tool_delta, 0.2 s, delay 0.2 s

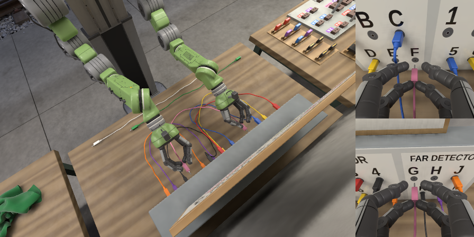R -37 569 107, 50 50 -70, -81 0 -58, 20, tips 18 -18 146, 18 18 146, -18 9 143, -18 -9 143. L 202 639 280, 54 49 -68, -81 7 -59, 20, tips 18 18 147, 18 -18 147, -18 -9 145, -18 8 145. Base. Camera 710, -9 90 43, 100 10 0

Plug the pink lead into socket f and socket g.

R499500501500500500501t500500500i500500500m500483491r500517491 L501500502500500500501i500499500m500517491r500483491 B500500500
